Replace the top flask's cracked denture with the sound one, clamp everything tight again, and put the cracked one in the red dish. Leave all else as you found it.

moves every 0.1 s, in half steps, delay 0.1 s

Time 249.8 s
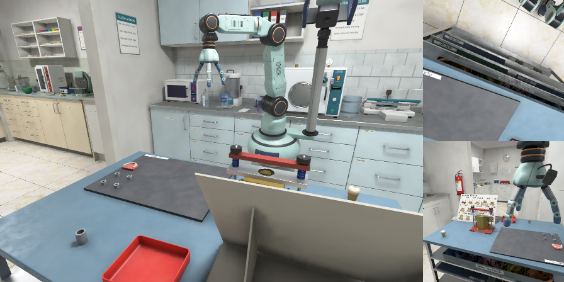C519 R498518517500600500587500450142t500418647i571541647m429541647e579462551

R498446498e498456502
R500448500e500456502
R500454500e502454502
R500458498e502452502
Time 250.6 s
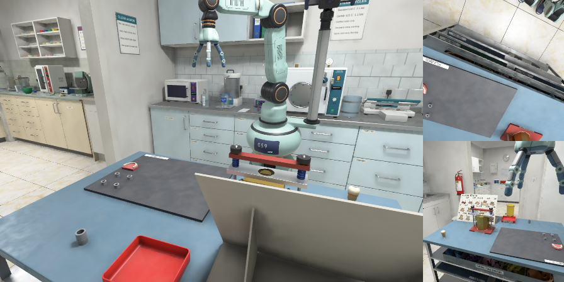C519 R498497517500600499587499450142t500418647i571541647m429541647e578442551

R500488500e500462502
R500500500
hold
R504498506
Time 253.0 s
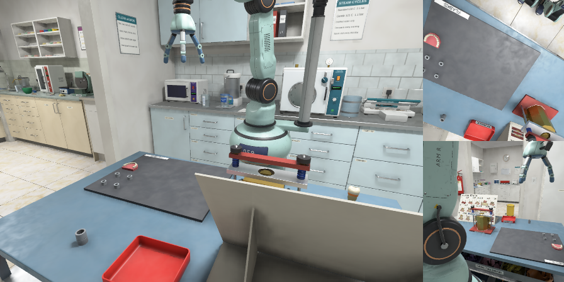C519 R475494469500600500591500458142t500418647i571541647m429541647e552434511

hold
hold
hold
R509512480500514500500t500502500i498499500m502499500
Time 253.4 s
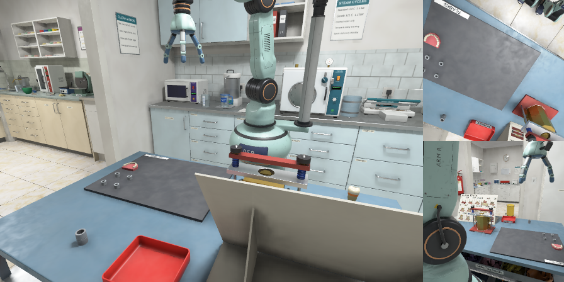C519 R475494469500600500591500458142t500418647i571541647m429541647e552434510

R520522461500528500500t500512500i490494500m510494500
R526526451500534500500i490494500m510494500
R526528451500536500500t500510499i491495499m509495499
R526530449498538500500t500507499i491495499m509495499
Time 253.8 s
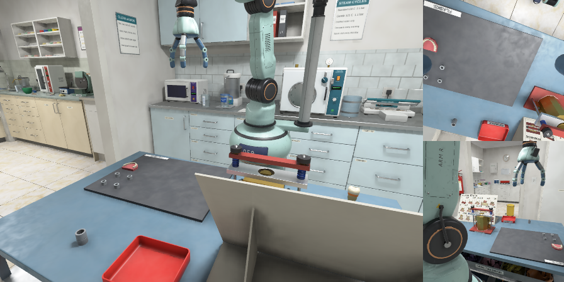C519 R479499460500600501580500440125t500429647i561535647m439535647e552435509

R526528449498536500500t500506500i490495500m510495500
R526528449498536500500t500506500i489494500m511494500
R528528449498538498500t500506500i489494500m511494500
R526528449498536498500t500507500i490494500m510494500
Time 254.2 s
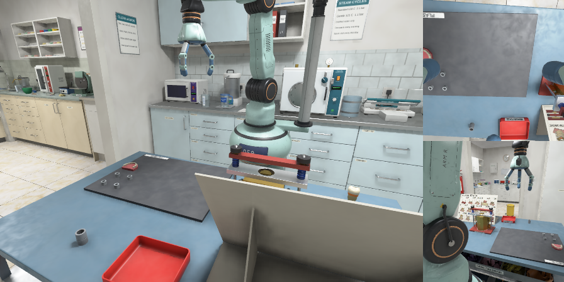C519 R485506449500600500560500420102t500437646i550529647m450529647e551435507

R524528451498536500500t500508500i490494500m510494500
R526528451498536500500t500508500i490494500m510494500
R528528449500536500500t500509500i490494500m510494500
R526528449500536500500t500509500i490494500m510494500
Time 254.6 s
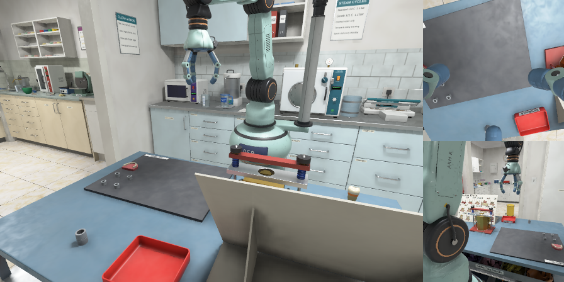C519 R491512438500600500536500407078t500447646i538522647m462522647e549436503

R526528451498536498500t500511500i490494500m510494500
R526528449498538498500t500512500i496497500m504497500
R526528451498538500500t500512500i496497500m504497500
R524528451498536500500t500512500i497498500m503498500
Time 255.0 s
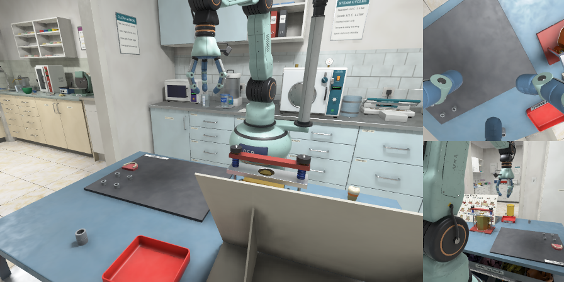C519 R497518427500600501508501400054t500460647i529516647m471516647e547438497

R526530449498536500500t500503499i493496498m507496498
R526528449500536500500t500513495i479488491m521488491
R526528449500536500500t500504499i495498499m505498499
R526528451498536498500t500512497i489494496m511494496
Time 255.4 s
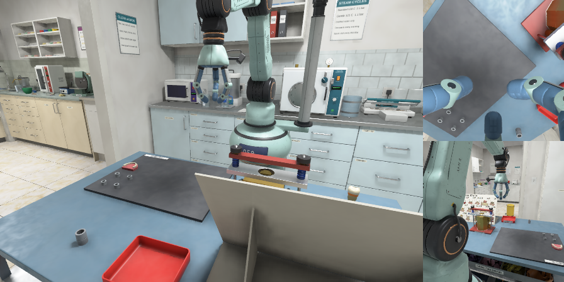C519 R503525416500600501480501402027t500472644i516509643m484509643e546440490

R526530451498536498500t500497503i511507505m489507505
R526528449498536500500
R526528449498536500500t500494503
R526528451498536500500
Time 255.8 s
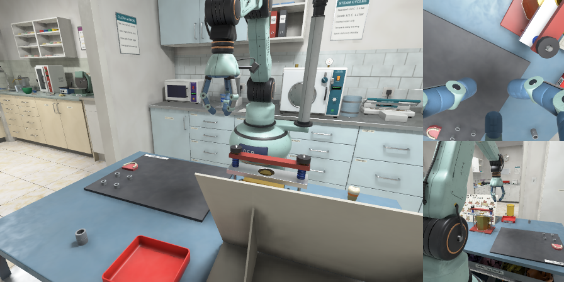C519 R509531405500600500454500411037t500472646i523513646m477513646e545444482

R526530449500538500500i502501500m498501500
R526528449500536500500
R526528451498536500500
R526526453498536500500
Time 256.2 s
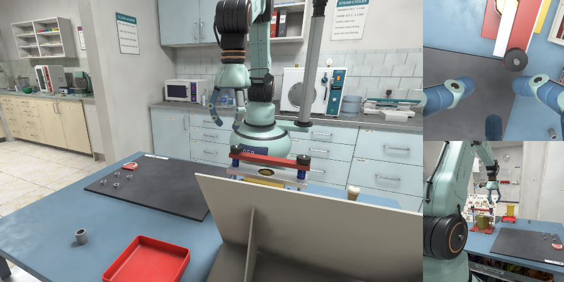C519 R515538394500600501431500428043t500471647i525515647m475515647e544449473

R522524457498530500500
R513516473498518500500
hold
hold
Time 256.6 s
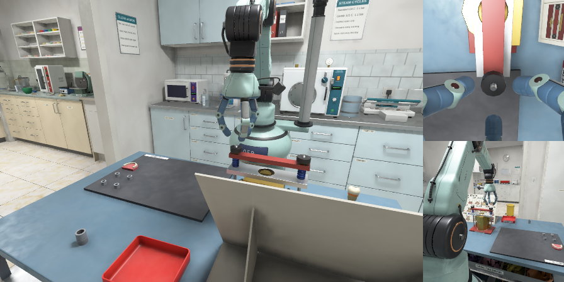C519 R519542386499600500419500442043t500471647i526515647m475515647e545454466

R500500502500500498500
R500500500
R500500498500500500500
R500504500
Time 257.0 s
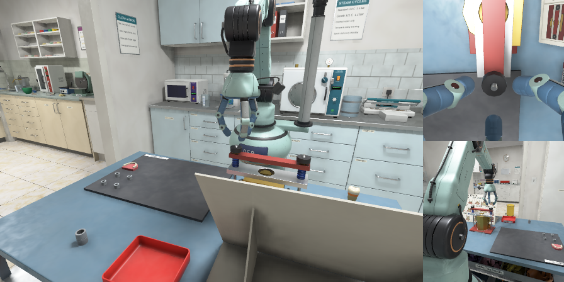C519 R519542386500600500418500442043t500471647i526515647m475515647e544454466

R494522502
R490542504
R492548502
R496540500
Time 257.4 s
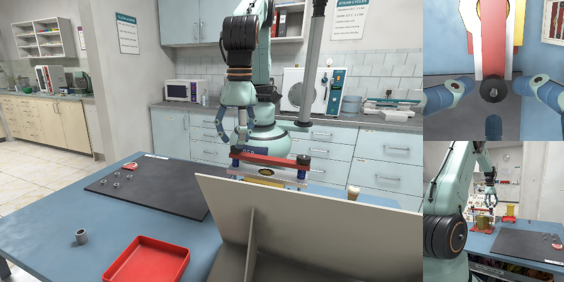C519 R518548387500600500418500442043t500471647i526515647m475515647e544455465

R500524500
hold
R500500500
Rt500506500i495497500m505497500
Ri491495500m509495500
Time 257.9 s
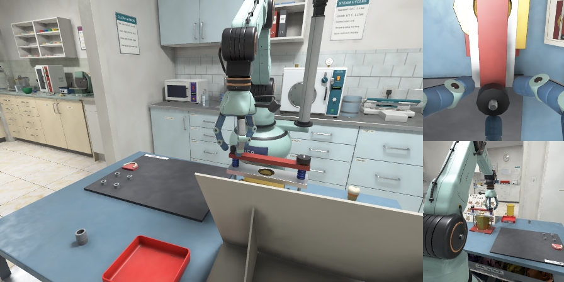C519 R517552387500600500418500442043t500471647i525515647m475515647e543456464

Rt500506500i496497500m504497500
Rt500506500i495497500m505497500
Rt500503498i497498498m503498498
Rt500508496i490494495m511493495
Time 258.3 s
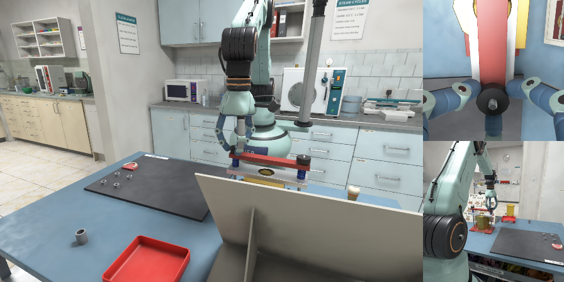C519 R517552387500600500418500442028t500478647i519511647m480512647e543456464

Rt500511495i486492493m515491492
Rt500513494i485491492m517490491
Rm517490491
hold
hold
Ri485492492
hold
R500496500
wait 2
R500496500500456502500
R500496500500412502500
